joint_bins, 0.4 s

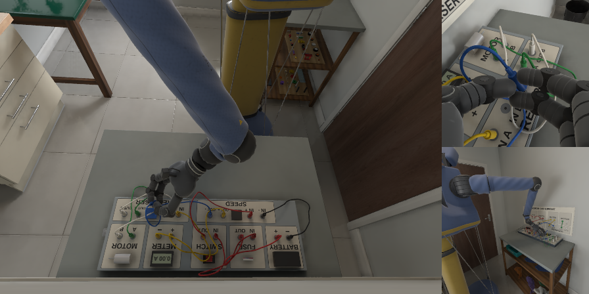R joints 94 37 -144 96 -76 -38 -25, 732 -590 102, 24 -73 -64, -97 -18 -16, 0, tips 0 -11 159, 15 11 161, -15 4 158. Torso joints 879. Base. Camera 961 -481 793, -49 17 -86, 21 97 8

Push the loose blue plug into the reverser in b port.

122 141 144 129 136 115 100 0 128 130 127 128 127 127 128 126 127 125 128 128 128
